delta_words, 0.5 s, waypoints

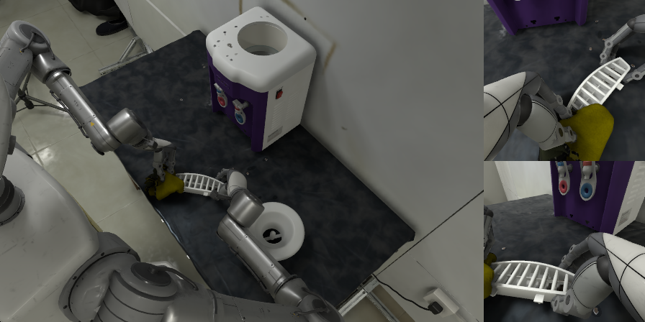R -67 1059 547, -54 82 18, 31 0 95, 41, tips 14 21 134, 25 80 135, 6 77 135, -12 73 131. L -226 1033 580, 6 85 -52, -53 -42 -74, 8, tips 15 -29 136, 25 -52 135, 9 -53 136, -11 -47 129. Base. Camera 1088, 1 85 52, 100 -1 0

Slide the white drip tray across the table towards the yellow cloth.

R right 3 away 1 tipaway 0 close 15t502519496i499490498m500494498r500498499 L left 5 up 14 away 2 tipaway 0 close 8t506454481i494519490m496512493r500499500 B500500500
